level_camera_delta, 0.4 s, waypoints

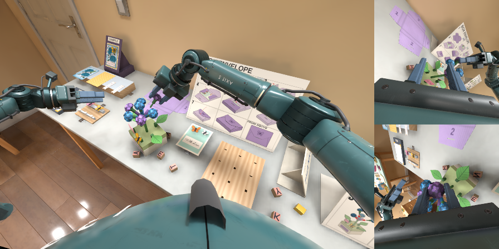R -110 362 464, -64 74 17, 75 66 -2, 33. L -322 364 470, 82 33 47, 54 -72 -44, 46. Base. Head 5 48. Camera 573, 0 74 67, 100 0 0

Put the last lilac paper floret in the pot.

R490511492499499500498 L500500500
